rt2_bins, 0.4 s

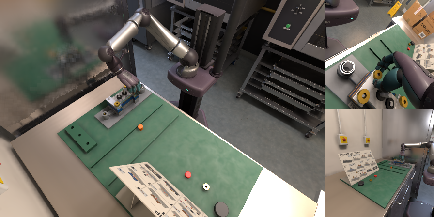R 444 -87 112, 0 -1 -100, -26 97 -1, 25, tips 15 26 124, 24 66 125, 6 65 126, -10 40 66, -22 39 59. Base. Camera 849 449 817, -47 -38 -79, -65 76 2

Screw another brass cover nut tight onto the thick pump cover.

0 128 128 128 128 128 128 242 130 146 122 127 119 125 127 120 124 128 128 126 128 128 126 128 128 128
